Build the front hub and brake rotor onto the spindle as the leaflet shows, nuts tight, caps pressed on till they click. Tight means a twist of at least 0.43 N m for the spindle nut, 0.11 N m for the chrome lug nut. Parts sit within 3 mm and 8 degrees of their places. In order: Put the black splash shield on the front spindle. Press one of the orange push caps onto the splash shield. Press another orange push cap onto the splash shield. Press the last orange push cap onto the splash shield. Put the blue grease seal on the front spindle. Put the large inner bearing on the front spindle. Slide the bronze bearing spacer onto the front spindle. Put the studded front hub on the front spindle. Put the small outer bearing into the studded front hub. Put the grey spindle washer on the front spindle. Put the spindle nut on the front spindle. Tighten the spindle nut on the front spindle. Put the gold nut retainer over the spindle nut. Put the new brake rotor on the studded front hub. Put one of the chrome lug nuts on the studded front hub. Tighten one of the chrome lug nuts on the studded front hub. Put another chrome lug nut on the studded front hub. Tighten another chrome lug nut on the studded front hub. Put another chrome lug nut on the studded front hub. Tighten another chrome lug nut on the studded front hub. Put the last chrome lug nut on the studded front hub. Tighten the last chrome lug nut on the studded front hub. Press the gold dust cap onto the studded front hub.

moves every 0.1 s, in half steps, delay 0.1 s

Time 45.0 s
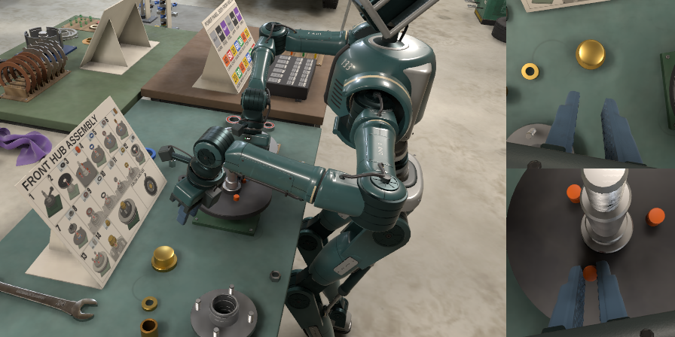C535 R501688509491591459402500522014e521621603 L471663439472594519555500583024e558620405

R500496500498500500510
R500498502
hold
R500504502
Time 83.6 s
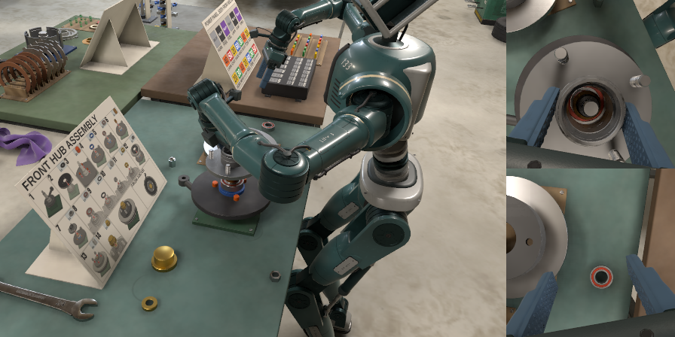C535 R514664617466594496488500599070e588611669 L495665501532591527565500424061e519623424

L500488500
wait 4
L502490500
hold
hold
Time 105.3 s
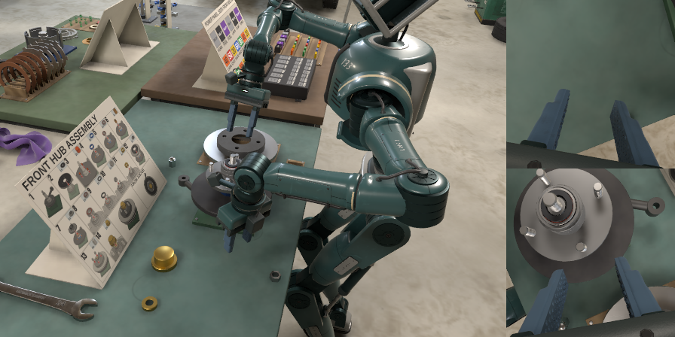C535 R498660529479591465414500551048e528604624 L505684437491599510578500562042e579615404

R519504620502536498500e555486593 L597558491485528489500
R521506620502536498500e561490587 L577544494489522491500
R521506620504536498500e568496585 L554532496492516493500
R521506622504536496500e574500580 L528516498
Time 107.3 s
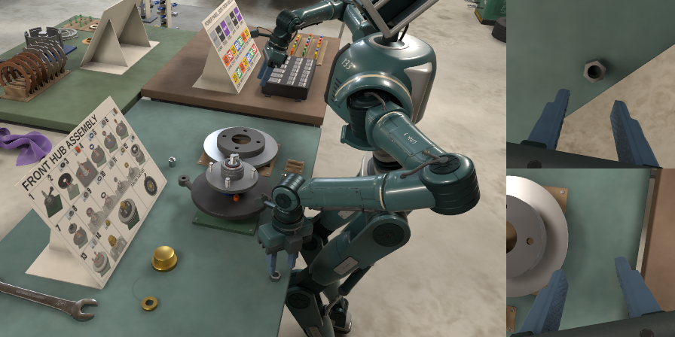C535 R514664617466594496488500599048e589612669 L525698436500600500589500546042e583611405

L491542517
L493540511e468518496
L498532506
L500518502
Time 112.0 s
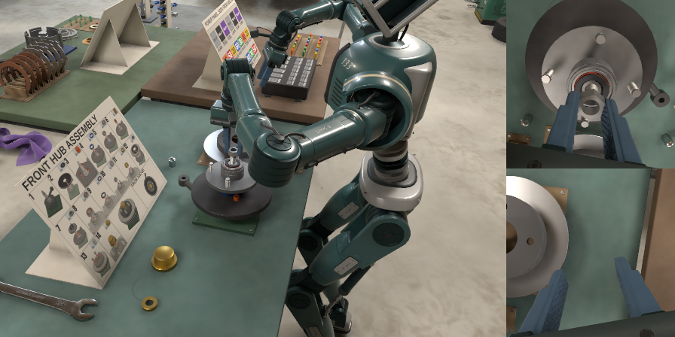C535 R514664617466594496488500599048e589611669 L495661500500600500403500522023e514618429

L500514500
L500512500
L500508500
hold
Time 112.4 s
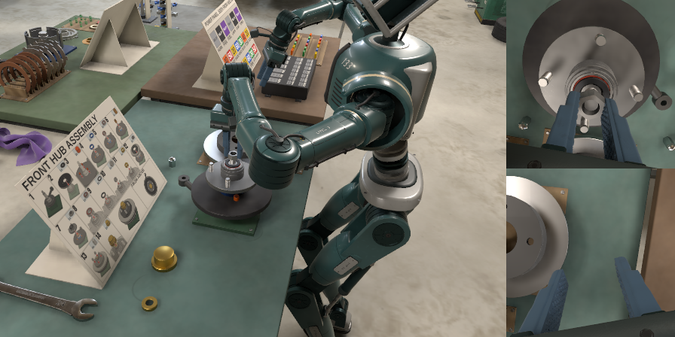C535 R514664617466594496488500599048e589611669 L495664500500600500403500522023e514619429

hold
hold
L500508500
L500516500
L500514500
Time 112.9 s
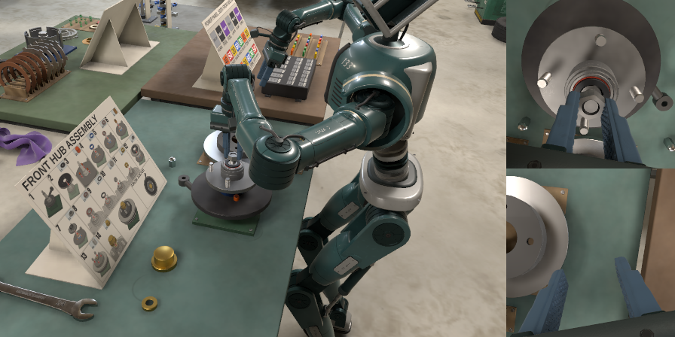C535 R514664617466594496488500599048e589611669 L495665500500600500403500522023e514619429

hold
hold
L500508500500546498500
L502508500500594498500
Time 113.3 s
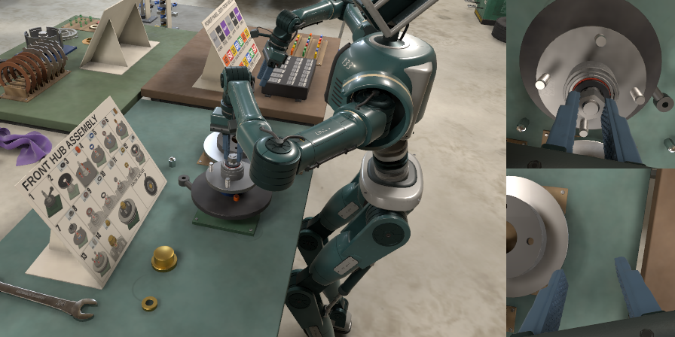C535 R514664617466594496488500599048e588611669 L495666500500600500406500534023e515620428

L502508500500614500500
L500508500500618498500e498500500
L500506500500620498500e500498500
L500506500500618498500
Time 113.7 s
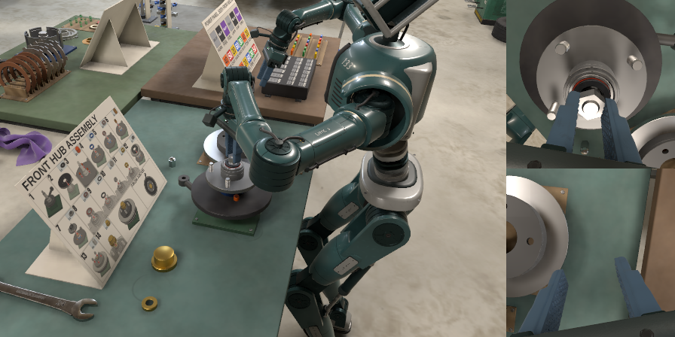C535 R514664617466594496488500599048e589612669 L495666500500600500463500593023e514620428

L500506500500616498500
L500506500500618498500
L500506500500620498500
L500506500500616498500e500498498
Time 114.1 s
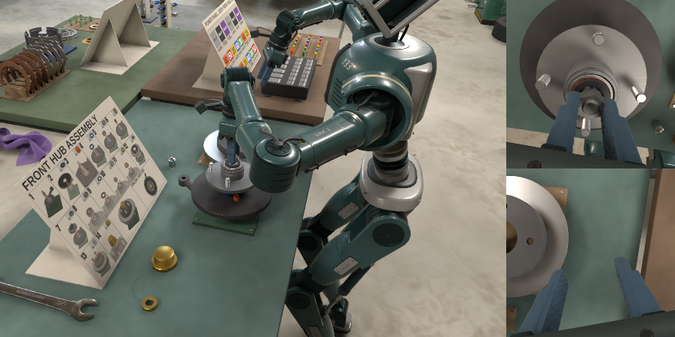C535 R514663617466594496488500599048e589612669 L495666500499600500546500589023e514621428

L500506500500616498500
L500506500500618498500
L500506500500618498500
L500506500500620498500
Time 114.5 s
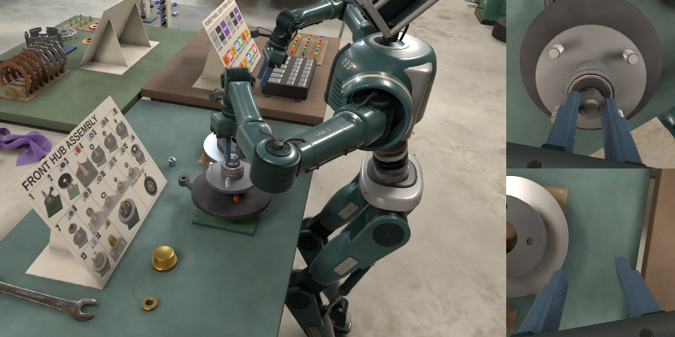C535 R514663617466594496488500599048e589612669 L495666500499600500594501534023e515621428

L500504500500618498500
L502504500500616498500e500498500
L502504500498618498500
L502504500498618498500
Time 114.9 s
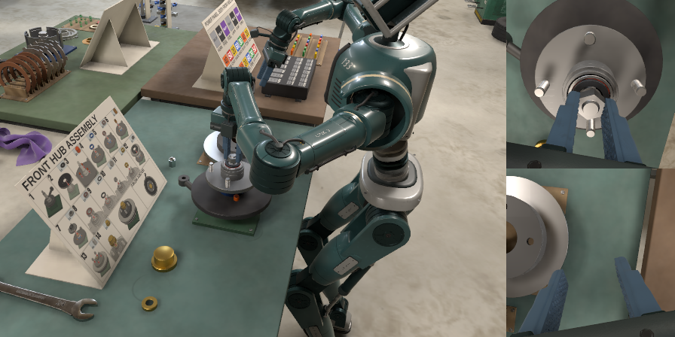C535 R514663617466594496488500599048e589611669 L494666500499600500587501451023e515621428

L502504500500616498500
L502504500498618498500
L502504500498618498500
L502504500500618498500e500498500
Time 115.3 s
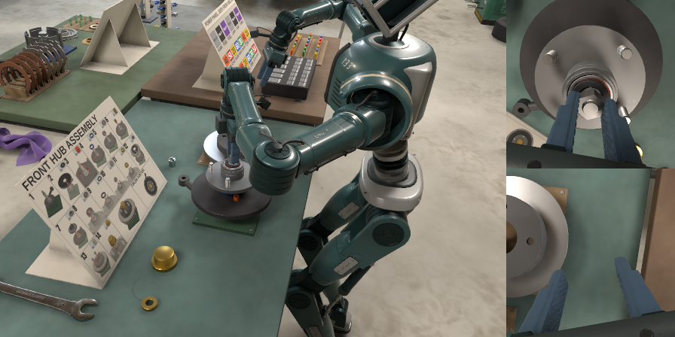C535 R514664617466594496488500599048e589611669 L494666500499600500510501400023e515622428

L502504500498618498500
L502504500498616498500
L502502500498616498500
L502502500498610498500
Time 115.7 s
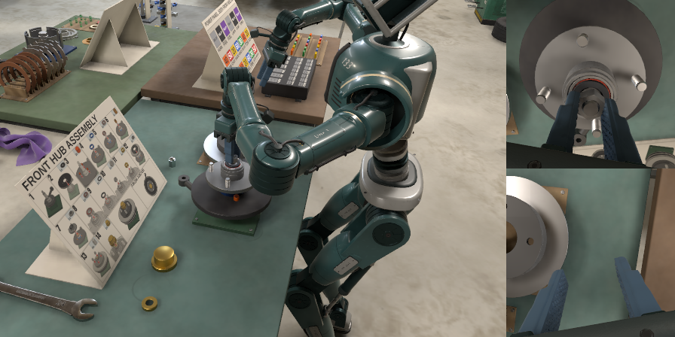C535 R514664617466594496488500599048e588611669 L494666500499600500432500427023e514622429

L502502500498570498500
L502502500498526498500
hold
hold
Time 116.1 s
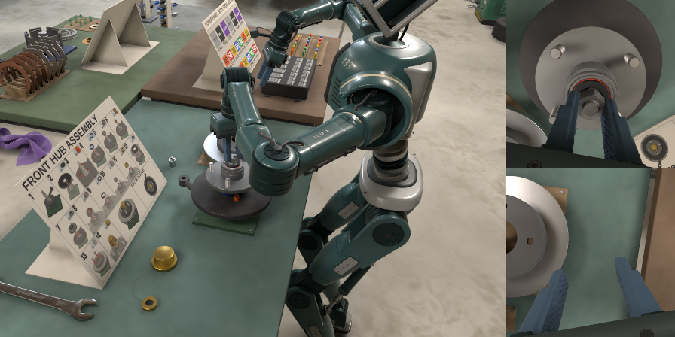C535 R514664617466594496488500599048e588611669 L494666500499600500413500452023e514623429

L502502500498500498511
hold
L500502500500500500500
hold
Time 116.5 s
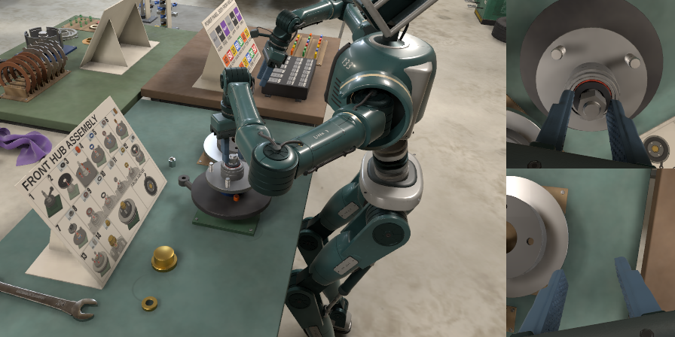C535 R514664617466594496488500599048e589611669 L495666500500600500412500452034e514623429

L500500500500492500500
L500498500500450500500
L498500500500408500500e500492500
L500500500498386500500
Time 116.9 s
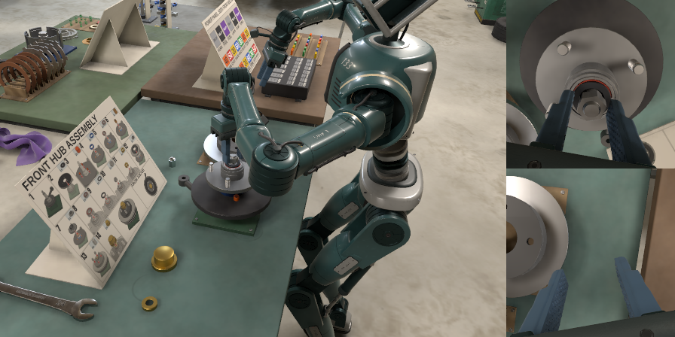C535 R514664617466594496488500599048e589611669 L495666500500600500434500425034e514622429

L500500500498382500500
L500500500500380502500
L500500500500380502500
L500500500500382500500e500494500
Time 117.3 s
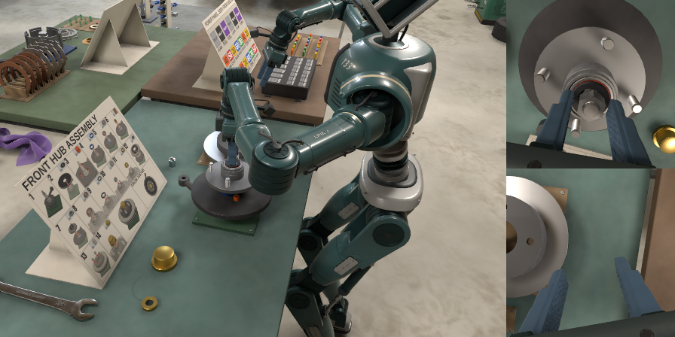C535 R514663617466594496488500599048e589612669 L495666500500600500515500401034e514622429

L500500500500382500500
L500500498500380500500
L500500498500380500500
L500500500498382500500
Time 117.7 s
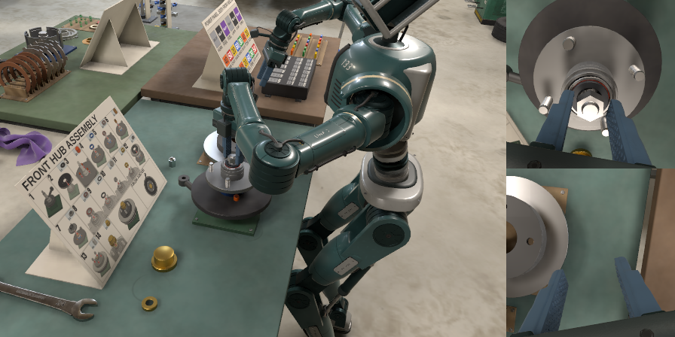C535 R514663617466594496488500599048e589612669 L495666500500600500585500448034e515622428

L500500500498382500500e500494498
L500500500500382502500
L500500500500382502500
L500500500498380500500
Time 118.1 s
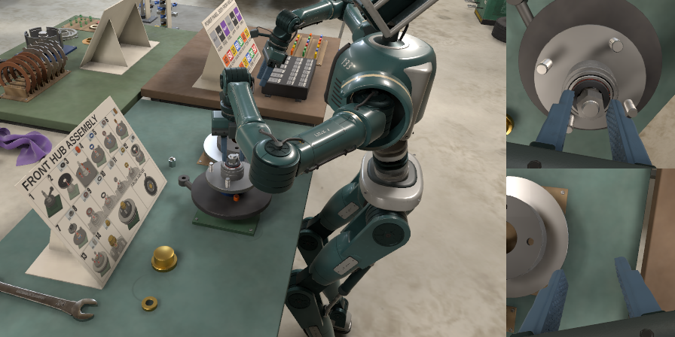C535 R514664617466594496488500599048e588611669 L495666500500600500595500531034e515621428

L500500500498380500500
L500500500500382502500e500494500
L502500500500382502500
L500500500500382500500
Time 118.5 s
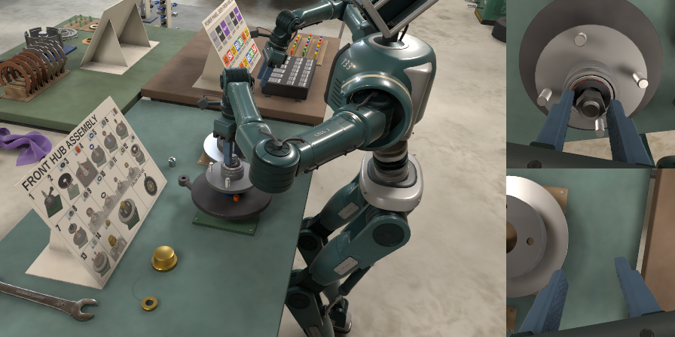C535 R514664617466594496488500599048e588612669 L495666500500600500547500588034e514621428

L500500500500382500500
L500500500498382500500e498494498
L500500500498380500500
L500500502500382500500
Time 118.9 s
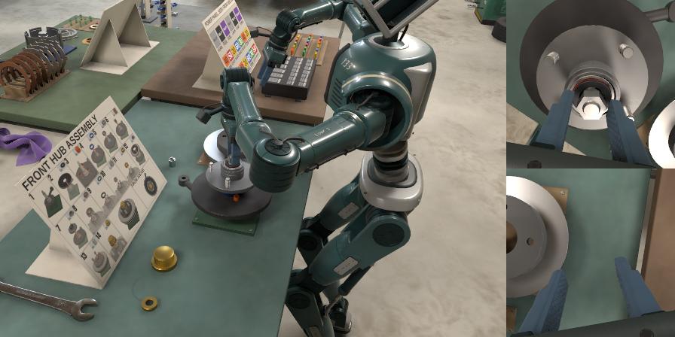C535 R514663617466594496488500599048e589611669 L495666500500600500452500588034e515620428

L500500502500390502478
L500500500498430500500
L500500500500474500500
L500500500500496500500
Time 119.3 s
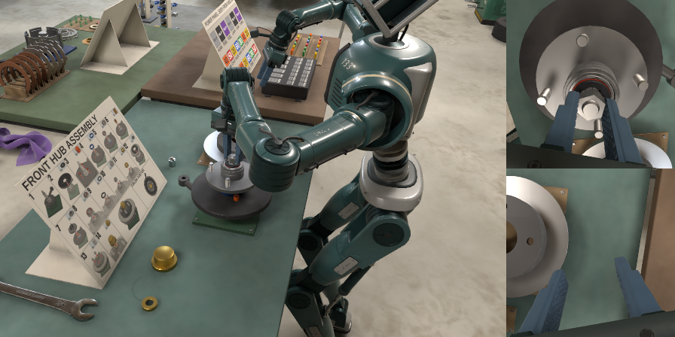C535 R514664617466594496488500599048e589611669 L495666500500600500414500552024e514620429

hold
hold
L500500500500550500500
L500500500500598500500e498498500
L500500500500618500500
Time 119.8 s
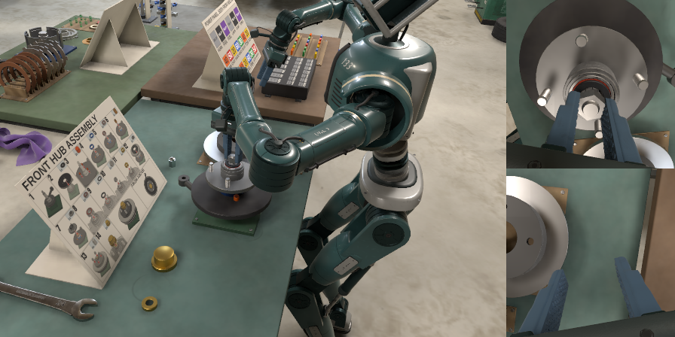C535 R514664617466594496488500599048e589612669 L495666500500600500429500571023e514620429

L500500500500616498500
L500500500500618498500
L500500500500620498500e500498496
L500500500500620498500
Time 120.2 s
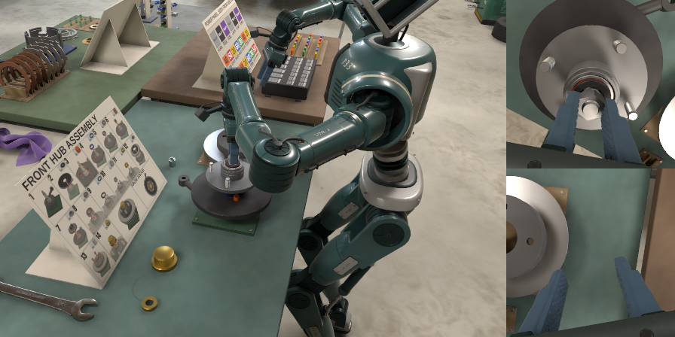C535 R514664617466594496488500599048e589612669 L495666500500600500496500600023e514621429

L500500500500620498500
L500500500500620498500
L500500500500620498500
L500500500500618498500e500496498
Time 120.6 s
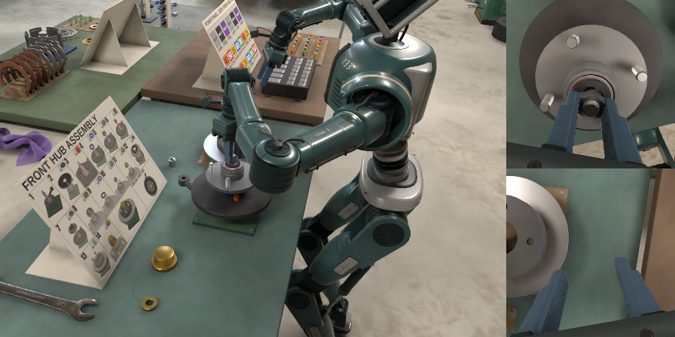C535 R514664617466594496488500599048e589612669 L495666500499600500575501566023e515621428

L500500500500618498500
L500500500500618498500
L502500500500618498500
L502500500498618498500
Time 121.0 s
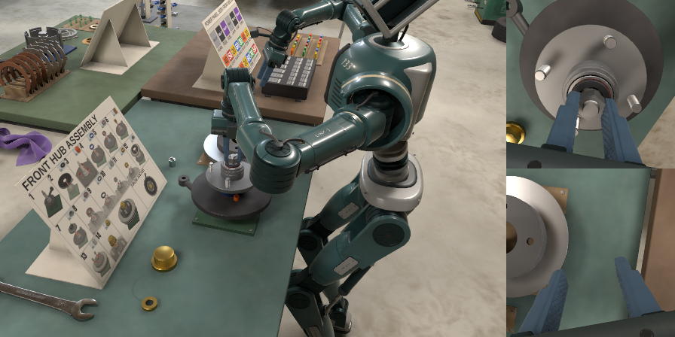C535 R514664617466594496488500599048e589612669 L494666500499600500597501475023e515621428

L502500500498620498500
L502500500498618496500e498498500
L502500500498620498500
L502500500498620498500
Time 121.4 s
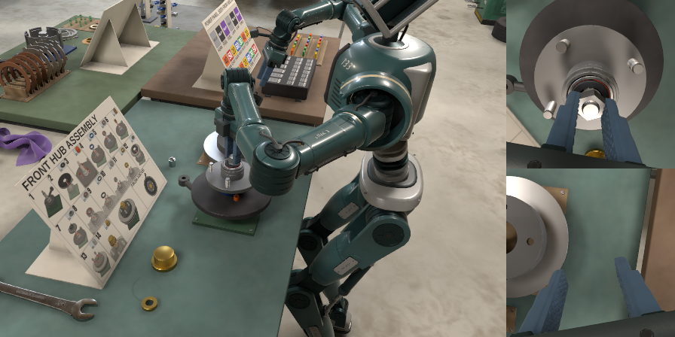C535 R514663617466594496488500599048e588611669 L494666500499600501543501410023e515622428

L502500500498620498500
L502500500498618498500
L502500500498620498500
L502500500498620498500e498496500
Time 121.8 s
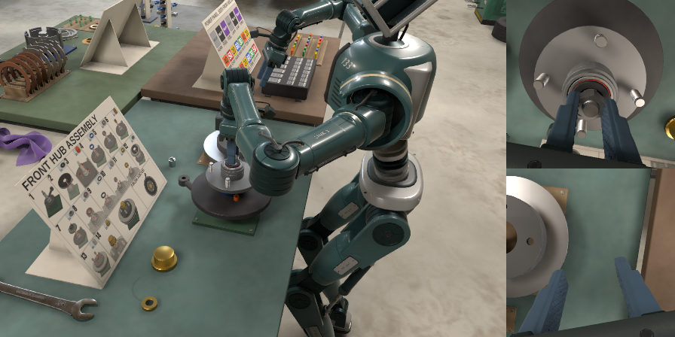C535 R514664617466594496488500599048e588611669 L494666500499600501459500409023e515623428

L502500500498612498500
L502500500498570498500
hold
hold
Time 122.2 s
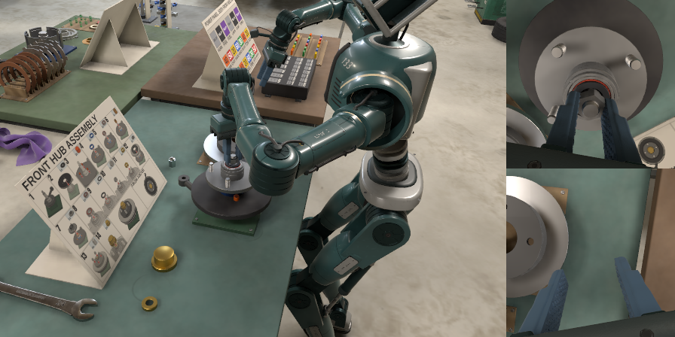C535 R514664617466594496488500599048e588611669 L494666500500600501413500451023e515622428

hold
L502500500498500500511
hold
hold
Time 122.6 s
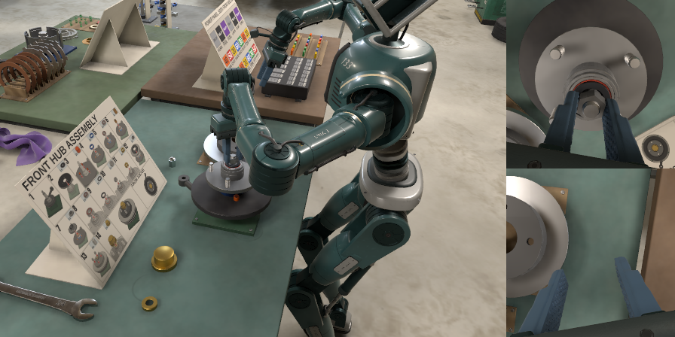C535 R514664617466594496488500599048e588611669 L495666500499600500412500452030e514622429

hold
L498500500500474500500
L498500500500428500500
L500500500500396500500
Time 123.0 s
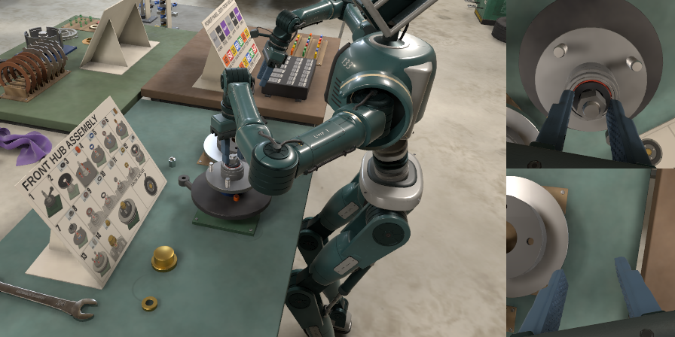C535 R514664617466594496488500599048e589611669 L494666500500600500426500432034e514622429

L500500500500384500500
L500500500500382500500e500492500
L500500498500380500500
L500500498498380502500
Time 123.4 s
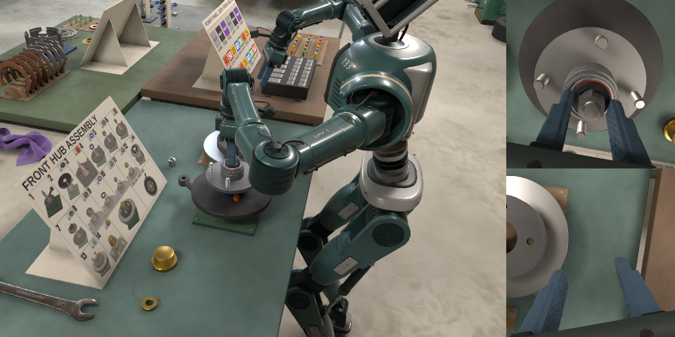C535 R514664617466594496488500599048e589612669 L494666500500600500503500400034e514622428

L500500500498382500500
L500500500500382500500
L500500500500380502500
L500500500500380502500e502496496
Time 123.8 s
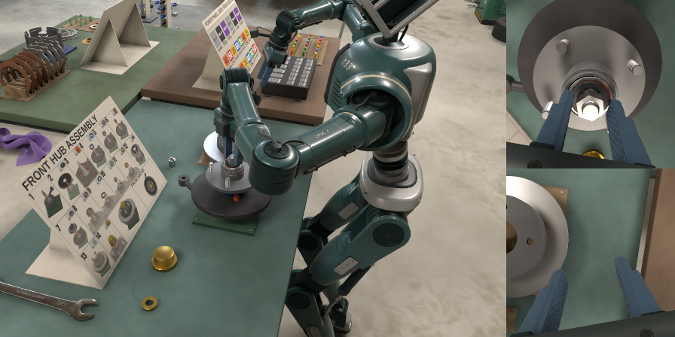C535 R514664617466594496488500599048e589612669 L495666500500600500579500439034e514622429

L500500500500382500500
L500500500500382500500
L500500500498382500500e498494502
L500500500498382502500
